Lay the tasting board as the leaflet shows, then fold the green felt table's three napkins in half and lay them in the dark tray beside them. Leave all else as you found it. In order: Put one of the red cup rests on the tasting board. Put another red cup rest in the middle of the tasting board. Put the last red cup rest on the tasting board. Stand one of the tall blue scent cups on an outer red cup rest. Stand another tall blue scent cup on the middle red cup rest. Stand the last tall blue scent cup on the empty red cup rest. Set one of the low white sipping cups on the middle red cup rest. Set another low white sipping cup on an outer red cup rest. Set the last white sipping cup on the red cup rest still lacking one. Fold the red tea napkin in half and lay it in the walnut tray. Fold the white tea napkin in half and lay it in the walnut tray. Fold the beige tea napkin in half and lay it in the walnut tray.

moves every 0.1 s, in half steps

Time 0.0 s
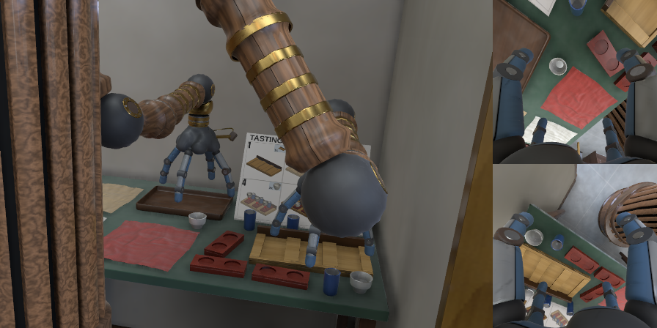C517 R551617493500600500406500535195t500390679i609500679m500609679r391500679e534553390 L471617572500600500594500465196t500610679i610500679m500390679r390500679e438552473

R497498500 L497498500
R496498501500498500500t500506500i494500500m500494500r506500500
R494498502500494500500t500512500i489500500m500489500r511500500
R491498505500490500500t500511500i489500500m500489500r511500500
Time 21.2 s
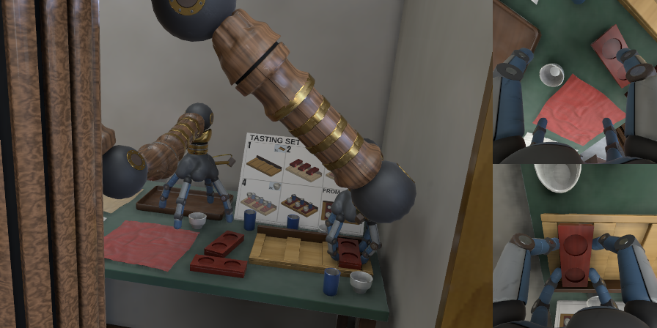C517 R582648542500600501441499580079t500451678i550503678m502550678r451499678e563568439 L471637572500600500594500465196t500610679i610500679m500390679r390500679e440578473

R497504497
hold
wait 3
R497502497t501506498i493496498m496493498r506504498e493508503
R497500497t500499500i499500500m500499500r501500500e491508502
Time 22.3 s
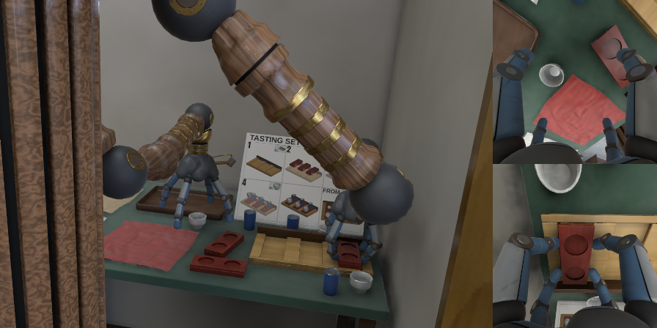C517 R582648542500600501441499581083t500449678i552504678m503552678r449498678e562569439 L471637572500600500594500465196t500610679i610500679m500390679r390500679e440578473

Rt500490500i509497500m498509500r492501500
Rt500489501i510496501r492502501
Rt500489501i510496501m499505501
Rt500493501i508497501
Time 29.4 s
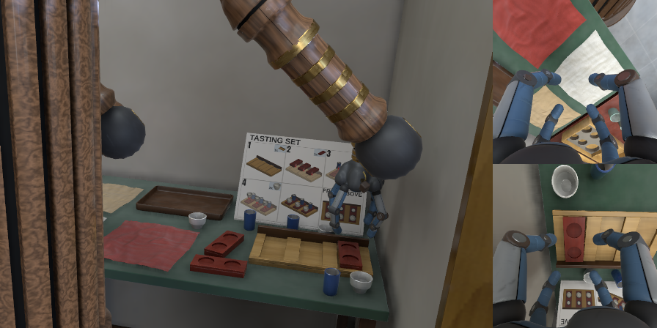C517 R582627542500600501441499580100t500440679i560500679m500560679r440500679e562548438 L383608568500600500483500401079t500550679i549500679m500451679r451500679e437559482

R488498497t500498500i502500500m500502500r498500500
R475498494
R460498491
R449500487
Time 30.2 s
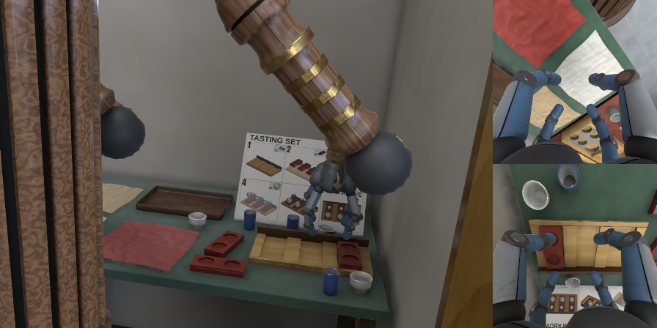C517 R563628538500600501441499581104t500438679i561500679m500562679r439500679e557554433 L383608568500600500483500401079t500550679i549500679m500451679r451500679e437559482

R423502484497500500500
R422502483
R423502484
R423502484
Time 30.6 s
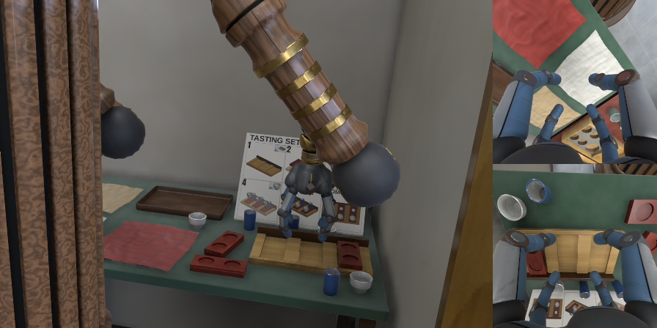C517 R546629534500600500441500581104t500438679i561500679m500562679r439500679e551559430 L383608568500600500483500401079t500550679i549500679m500451679r451500679e437559482

R423504484
R422506483
R423506484
R423506484
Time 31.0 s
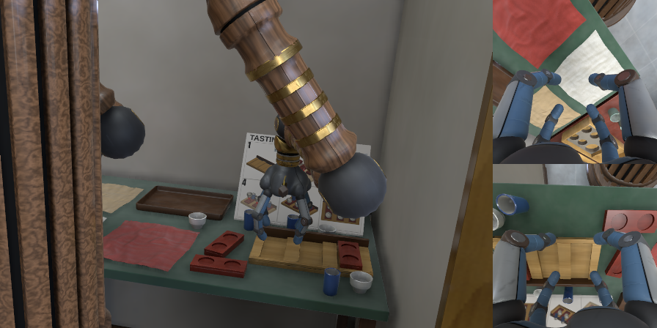C517 R530630531500600500441500581104t500438679i561500679m500562679r439500679e546563428 L383608568500600500483500401079t500550679i549500679m500451679r451500679e437559482

R422510483
R425510483498502501500
R423510484
R425512483
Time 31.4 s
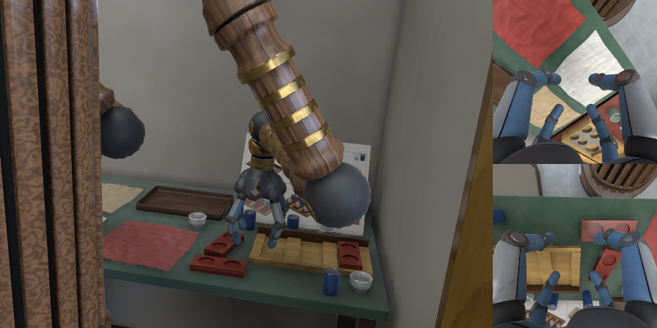C517 R514632528500600500442500581104t500438679i561500679m500562679r439500679e540567427 L383608568500600500483500401079t500550679i549500679m500451679r451500679e437559482

R424512482
R425512483
R435510486
R444508488500500500500
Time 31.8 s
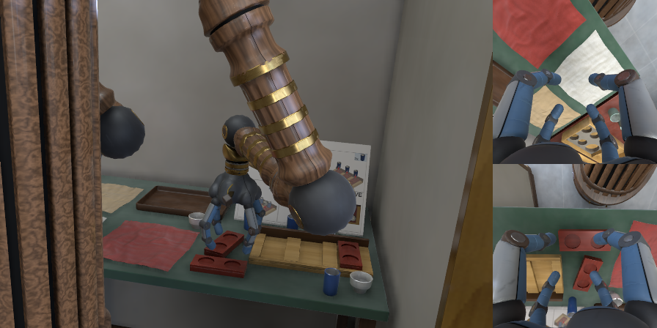C517 R499635524500600500442500581104t500438679i562500679m500562679r439500679e534570427 L383608568500600500483500401079t500550679i549500679m500451679r451500679e437559482

R457506491
R469504494
R483502495
hold
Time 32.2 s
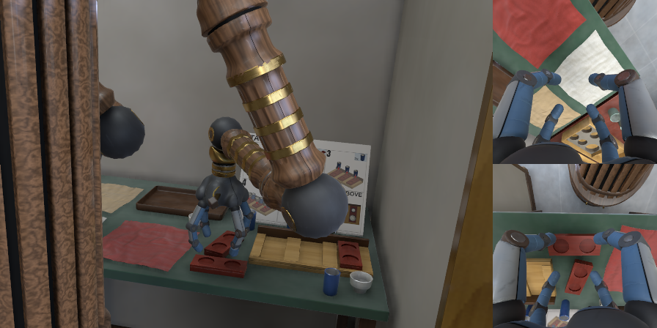C517 R492637523500600500442500581104t500438679i562500679m500562679r439500679e532572427 L383608568500600500483500401079t500550679i549500679m500451679r451500679e437559482

hold
hold
Re483510498
Re463520492
Re452522488
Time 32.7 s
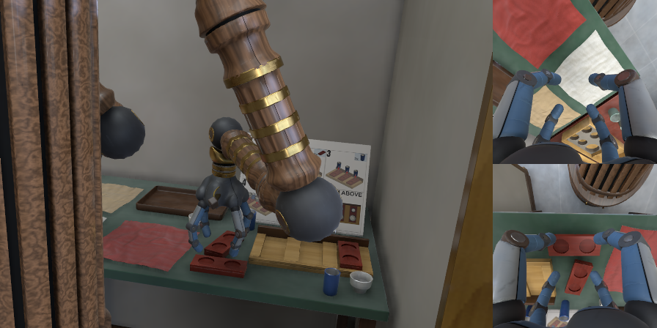C517 R492637523500600500442500581104t500438679i562500679m500562679r439500679e529574426 L383608568500600500483500401079t500550679i549500679m500451679r451500679e437560482

Re450520489
Re451520490
Re452520495
Re452518495
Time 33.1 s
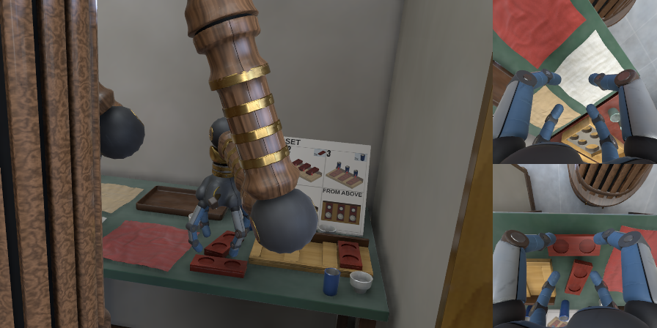C517 R492637523499600500441500581104t500438679i562500679m500562679r439500679e518578423 L383608568500600500483500401079t500550679i549500679m500451679r451500679e437560482

Re453516496
Re456514497
Re458512498
Re459510500
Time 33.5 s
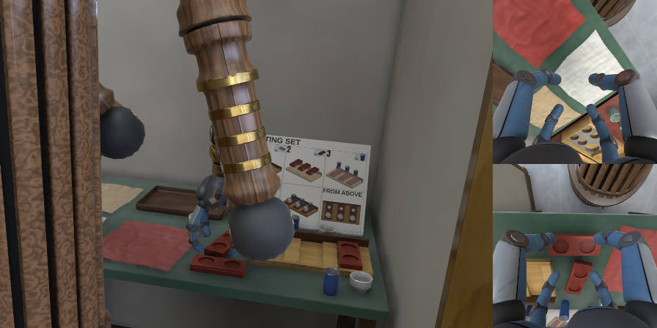C517 R492637523499600500442500581104t500438679i562500679m500562679r439500679e509581421 L383608568500600500483500401079t500550679i549500679m500451679r451500679e437560482

Re462510500
Re463510502
Re464508503
Re467506503
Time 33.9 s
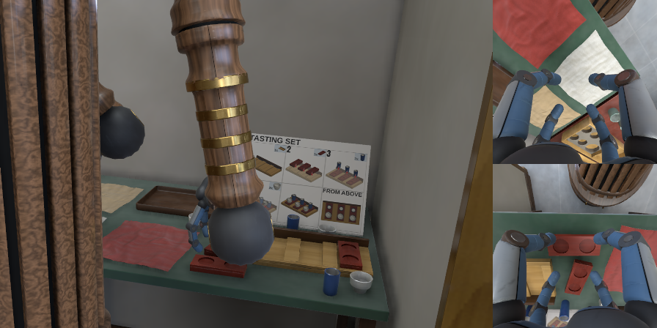C517 R492637523499600500442500581104t500438679i562500679m500562679r439500679e502582420 L383608568500600500483500401079t500550679i549500679m500451679r451500679e437560482

Re471506503
hold
hold
hold
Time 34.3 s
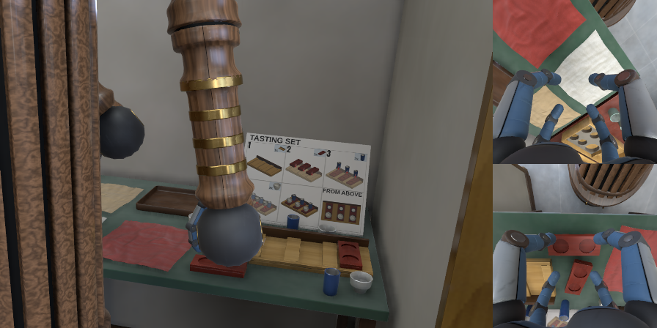C517 R492636523500600500442500581104t500438679i562500679m500562679r439500679e498583420 L383608568500600500483500401079t500550679i549500679m500451679r451500679e437560482

R499502498
R499506498
R499512498
R499518498
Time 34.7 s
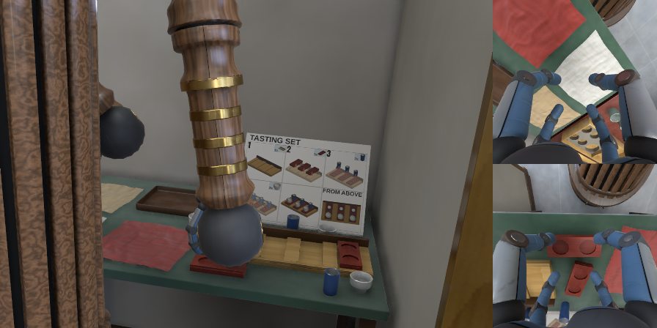C517 R492639523500600500442500581104t500438679i562500679m500562679r439500679e499583420 L383608568500600500483500401079t500550679i549500679m500451679r451500679e437560482

R499522498
R499524498
R499526498
R497526497
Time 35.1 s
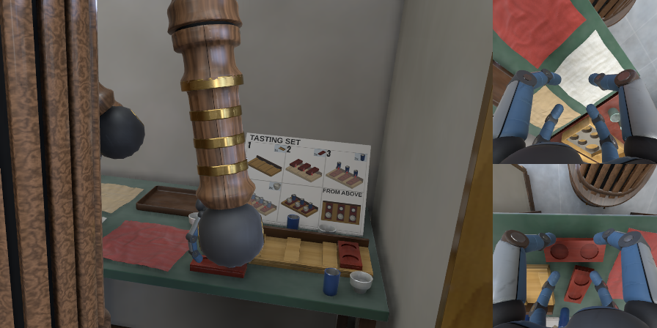C517 R492644523500600500442500581104t500438679i562500679m500562679r439500679e499583419 L383608568500600500483500401079t500550679i549500679m500451679r451500679e437560482

R497528497
R497526500
R497522500
R499518498
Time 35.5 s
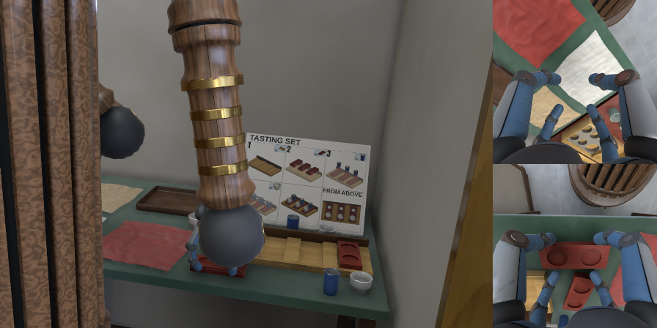C517 R492650523500600500442500581104t500438679i562500679m500562679r439500679e499583419 L383608568500600500483500401079t500550679i549500679m500451679r451500679e437560482

R499514498
R499510498
R499504498
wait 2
Rt500506500i494500500m500494500r506500500
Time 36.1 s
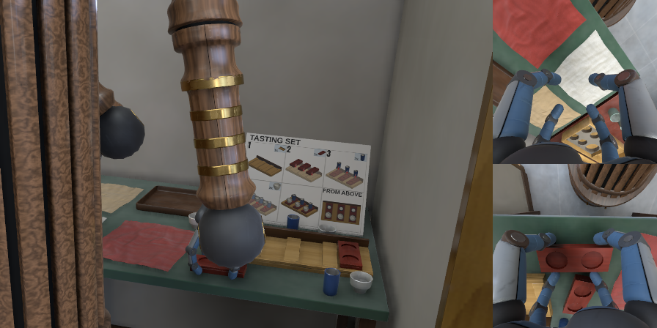C517 R492652523500600500442500581104t500438679i562500679m500562679r439500679e499583419 L383608568500600500483500401079t500550679i549500679m500451679r451500679e437560482

Rt500511500i488500500m500488500r511500500
Rt500512500i487500500m500487500r512500500
Rt500512500i487500500m500487500r512500500
Rt500501499i498501499m500497499r502499499
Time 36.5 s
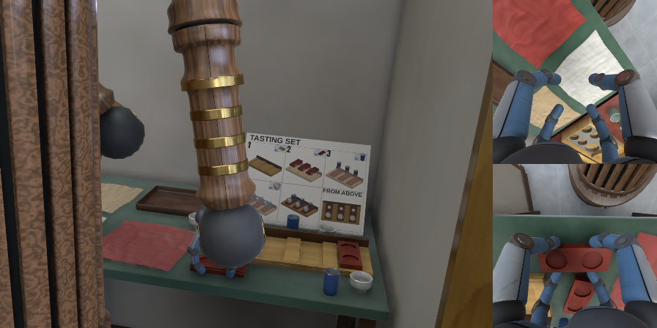C517 R492652523500600500442500581083t500449680i551499680m499552680r448501680e499583419 L383608568500600500483500401079t500550679i549500679m500451679r451500679e437560482

R497498500499500498500t500504498i492502497m501492497r508498497
Rt500509496i485502494m502485494r515497495
Rt500513496i481502494m502482494r519498494
Ri483503495m503483495r517497495
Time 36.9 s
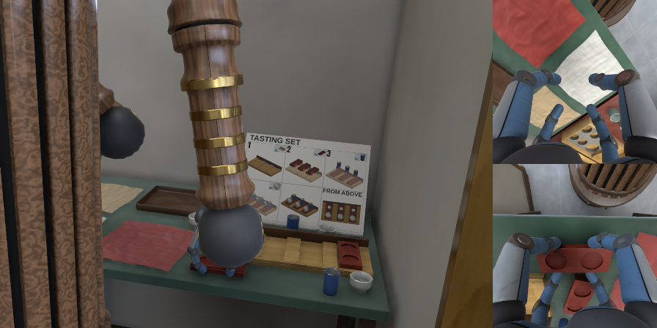C517 R492652523500600499442501581079t500450678i549497678m498549678r450503678e499583419 L383608568500600500483500401079t500550679i549500679m500451679r451500679e437560482

R499498498i485505495m505484495r516495495
Rr516494495
Ri485506495r516493495
hold
Ri486507495m506485495r516492495
hold
Ri486508495m507485495r516491495
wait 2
R499492498i486509496m508485496r516490495
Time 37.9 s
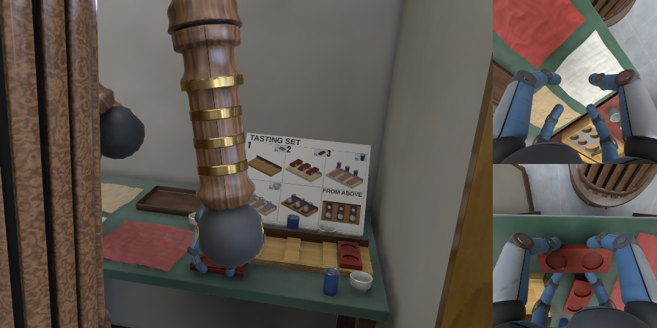C517 R492652523500600499442501581078t500450678i548497678m497548678r450502678e499583419 L383608568500600500483500401079t500550679i549500679m500451679r451500679e437560482

R499482498
R499472498
R499466498i485510495m509485495r516489495
R503456500
